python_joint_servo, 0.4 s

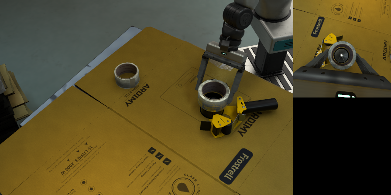R joints -67 20 -26 122 34 16 149, 389 370 108, 31 32 -90, 71 -71 0, 109. Torso joints 164. Camera 737 1178 1090, -9 -65 -75, -98 20 -5
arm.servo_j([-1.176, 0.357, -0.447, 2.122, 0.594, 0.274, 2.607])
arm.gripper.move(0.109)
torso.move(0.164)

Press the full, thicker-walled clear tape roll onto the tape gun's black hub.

arm.servo_j([-1.023, 0.420, -0.276, 2.144, 0.707, 0.168, 2.478])
arm.gripper.move(0.099)
